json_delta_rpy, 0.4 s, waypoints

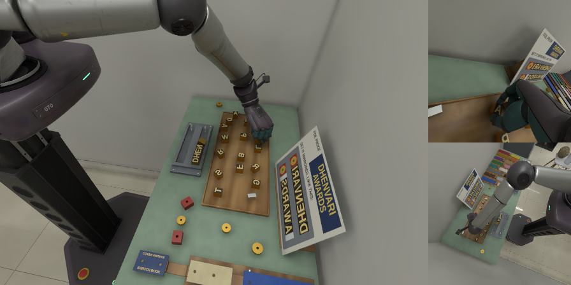R 591 298 30, 0 0 -100, 77 -63 0, 12, tips 15 27 125, 15 66 126, 6 43 74, -10 40 66, -22 39 60. Base. Camera 546 -294 610, -14 67 -73, 98 22 1

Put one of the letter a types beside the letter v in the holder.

{"arm": {"position": {"x": -0.5, "y": 0.2, "z": -2.1}, "grip": 0.00, "thumb": {"thumb_x": 0.3, "thumb_y": 8.7, "thumb_z": -2.1}, "index": {"index_x": 0.7, "index_y": -9.3, "index_z": -1.9}, "middle": {"middle_x": 0.0, "middle_y": 0.0, "middle_z": -3.0}, "ring": {"ring_x": 0.0, "ring_y": 0.0, "ring_z": -3.0}, "little": {"little_x": 1.0, "little_y": 1.0, "little_z": -2.0}}, "base": {"forward": 0.1, "left": 0.0, "turn_left": 0.0}}
